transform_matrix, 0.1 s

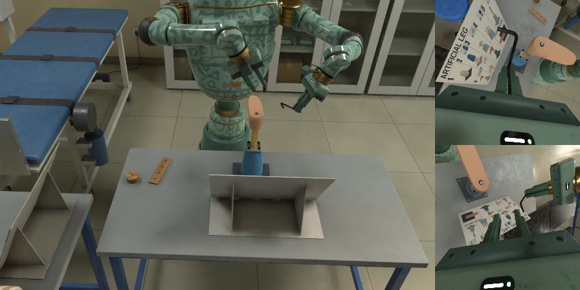R 516 -3 1213, 2 51 -86, 19 84 51, 30. L 535 141 1124, 1 -51 -86, -100 -1 0, 4. Base. Camera 1615 -333 1868, -77 14 -62, 17 99 1
right matrix: -0.982 0.187 0.021 0.516 0.171 0.842 0.512 -0.003 0.078 0.506 -0.859 1.213; gripper: 0.030
left matrix: 0.005 -1.000 0.006 0.535 -0.859 -0.007 -0.512 0.141 0.512 -0.003 -0.859 1.124; gripper: 0.004
base: 0.000 0.000 0.000

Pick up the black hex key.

right matrix: -0.999 0.048 0.020 0.525 0.049 0.745 0.665 0.008 0.017 0.665 -0.747 1.202
left matrix: -0.001 -1.000 -0.001 0.523 -0.746 0.001 -0.666 0.110 0.666 0.000 -0.746 1.126; gripper: 0.000
